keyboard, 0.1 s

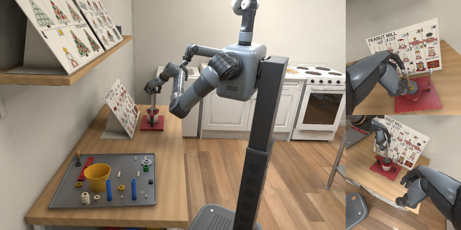R 78 467 1708, 21 94 -27, -98 21 -4, 40, tips 17 18 124, 26 75 125, 6 75 124, -15 75 121. L -114 517 1530, -8 94 33, 97 -1 25, 13, tips 18 -25 108, 26 -67 109, 6 -43 71, -13 -40 64. Base. Camera 739, 1 40 92, 100 -3 0

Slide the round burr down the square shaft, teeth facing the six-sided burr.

R> x1 L> r6
